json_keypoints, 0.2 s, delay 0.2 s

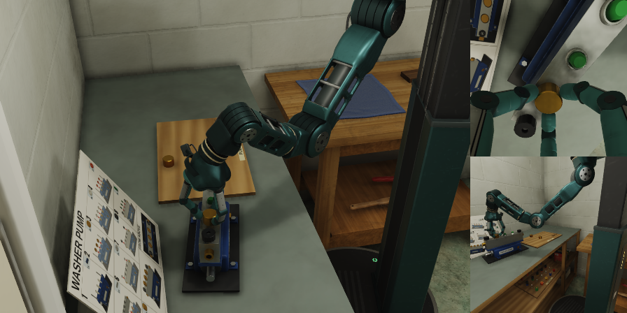R 462 374 160, 0 0 -100, -99 -13 0, 31, tips 0 -23 152, 21 12 152, -21 12 152. Base. Camera 333 1253 934, 6 -82 -57, -100 -7 -2
{"arm": {"points": [461.8, 374.0, 280.4, 487.0, 377.0, 160.4, 436.6, 370.4, 160.4], "thumb": [0.0, -22.8, 152.1], "index": [20.9, 12.1, 152.0], "middle": [-21.1, 12.2, 152.5]}, "base": [0.0, 0.0, 0.000]}

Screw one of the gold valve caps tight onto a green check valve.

{"arm": {"points": [461.7, 374.0, 278.4, 486.2, 376.8, 158.4, 437.2, 370.4, 158.4], "thumb": [0.0, -24.0, 152.0], "index": [17.8, 10.0, 152.0], "middle": [-20.3, 12.3, 152.6]}, "base": [0.3, 0.0, 0.000]}
